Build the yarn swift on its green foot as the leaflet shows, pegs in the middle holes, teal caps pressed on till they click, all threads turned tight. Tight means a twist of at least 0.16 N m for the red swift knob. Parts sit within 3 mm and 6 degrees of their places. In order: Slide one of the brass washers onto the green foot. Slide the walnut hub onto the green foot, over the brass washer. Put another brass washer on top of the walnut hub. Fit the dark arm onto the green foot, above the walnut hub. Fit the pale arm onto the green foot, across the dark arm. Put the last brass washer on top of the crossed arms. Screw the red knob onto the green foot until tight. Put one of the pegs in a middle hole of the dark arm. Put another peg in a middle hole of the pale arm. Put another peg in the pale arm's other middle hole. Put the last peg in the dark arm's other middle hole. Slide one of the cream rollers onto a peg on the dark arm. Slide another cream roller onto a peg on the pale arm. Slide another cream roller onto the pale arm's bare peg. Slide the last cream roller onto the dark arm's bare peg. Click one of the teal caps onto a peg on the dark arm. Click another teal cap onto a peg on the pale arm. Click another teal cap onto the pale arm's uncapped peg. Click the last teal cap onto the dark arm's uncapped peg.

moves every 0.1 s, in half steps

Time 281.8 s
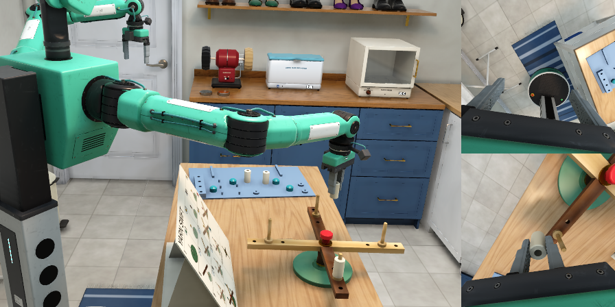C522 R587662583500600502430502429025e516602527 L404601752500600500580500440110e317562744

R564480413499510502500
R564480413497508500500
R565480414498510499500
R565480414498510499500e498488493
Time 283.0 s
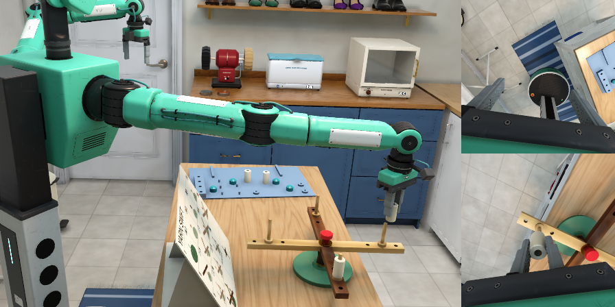C522 R615657540501600501420501440025e525603548 L404601752500600500580500440110e317561744

hold
hold
hold
hold
R516506499
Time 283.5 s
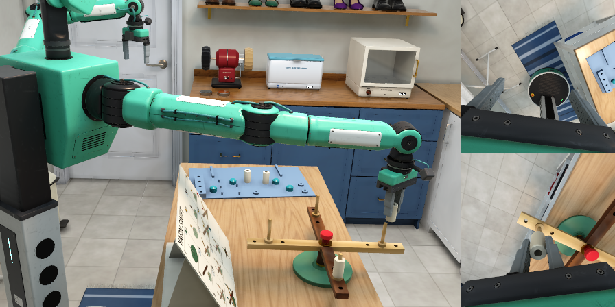C522 R615657540501600501420501440025e526603548 L404601752500600500580500440110e317561744

R516506499
hold
R516506499
hold
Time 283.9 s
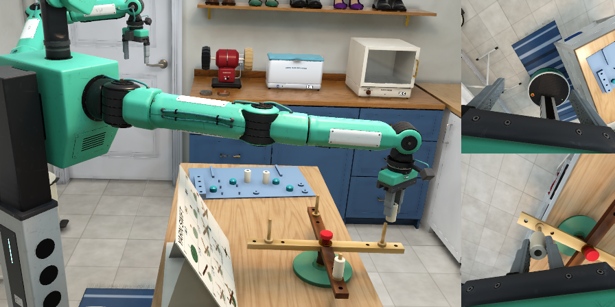C522 R615657540501600501420501440025e526603549 L404601752500600500580500440110e317561744

hold
R508510506
R499514512502500501500
R500516507
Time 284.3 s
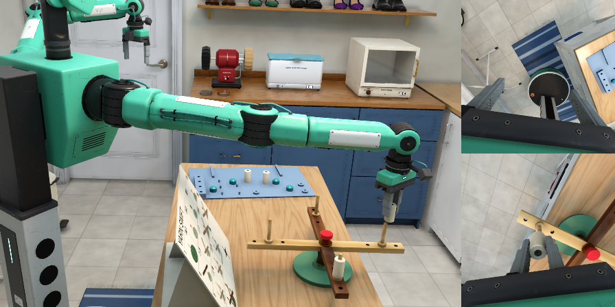C522 R614658542501600501420501440025e524603545 L404601752500600500580500440110e317561744

R503516502
R508516503
R510518503
R512524501
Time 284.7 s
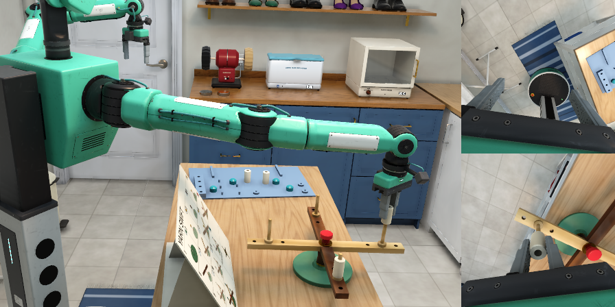C522 R613661543501600501420502440025e524604542 L404601752500600500580500440110e317561744

R511528498
R510520497
R511510498
hold
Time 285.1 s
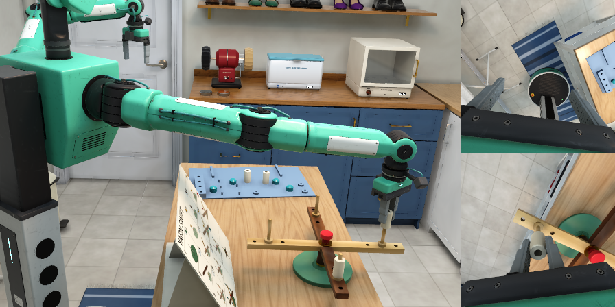C522 R613664542501600501420502440025e524605543 L404601752500600500580500440110e317561744

hold
R510534500
R511562498
R513568500
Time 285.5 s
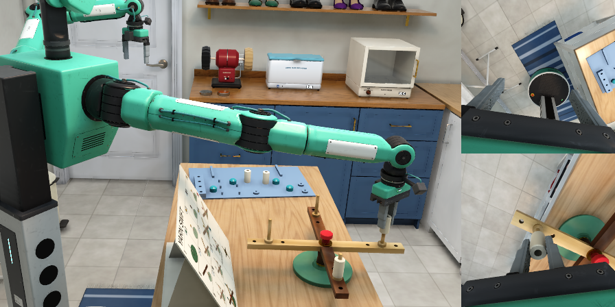C522 R613669542501600501420501440025e524607544 L404601752500600500580500440110e317561744

R513558500500500500515
R514536498
hold
hold
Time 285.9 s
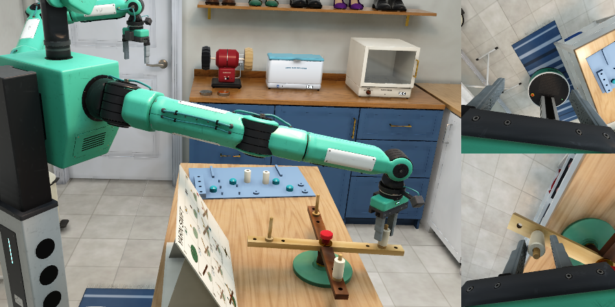C522 R613677542501600501420502440040e524610546 L404601752500600500580500440110e317561744

hold
hold
hold
R512478501
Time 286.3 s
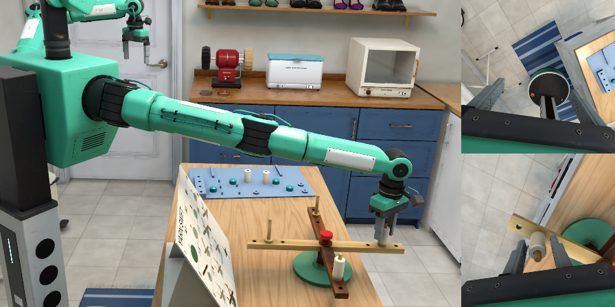C522 R613676542501600501420502440040e524610546 L404601752500600500580500440110e317561744

R507448508
R489436532500498503500
R471446561500494503500
R462472584500490500500
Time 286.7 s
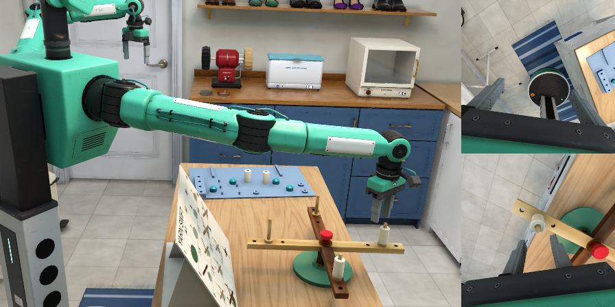C522 R609664549500600501421501439040e521604537 L404601752500600500580500440110e317561744

R455500596500490500500
R453518602500490503500
R453524602500490503500
R453524602502490501500
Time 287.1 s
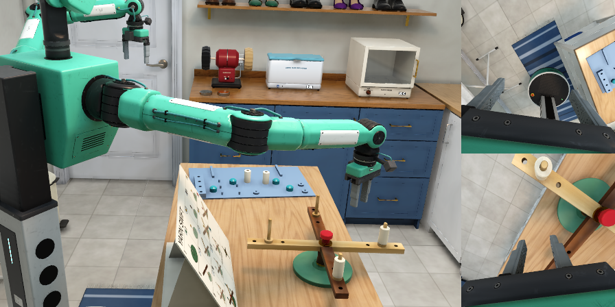C522 R599664570501600500426501433040e519603531 L404601752500600500580500440110e317561744

R452522604502490501500
R453522602502490501500
R452524604500488503500
R452524604500488503500e507494510
